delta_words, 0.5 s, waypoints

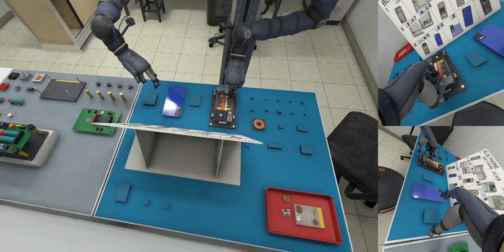R -203 536 525, 1 100 0, 84 -1 -54, 94, tips 15 -8 124, 24 101 126, 6 102 125, -10 40 66, -21 39 60. L 126 611 518, -10 100 1, 13 1 99, 9, tips 18 -30 106, 18 -63 108, 7 -45 63, -10 -42 56, -22 -42 51. Base. Camera 649, -5 87 49, 100 5 0

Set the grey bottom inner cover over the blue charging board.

R right 0 open 1t500499500i500500500r500500500l500500500 L down 10 cw 1 close 9t500496498i501506498m500501500r499501501l500500500 B500500500
